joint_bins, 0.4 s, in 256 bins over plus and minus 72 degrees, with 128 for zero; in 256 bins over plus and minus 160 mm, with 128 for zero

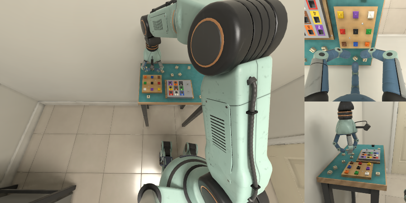R joints -28 33 81 -6 58 -35, 486 266 894, -1 0 -100, 41 91 -1, 27, tips 0 -21 133, 19 11 133, -19 11 133. Torso joints 203. Base. Camera 36 216 1429, 41 5 -91, 11 -99 0

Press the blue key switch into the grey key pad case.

128 135 131 127 118 129 48 128 128 128 128 128 128 128 128 128 128 128 128 128
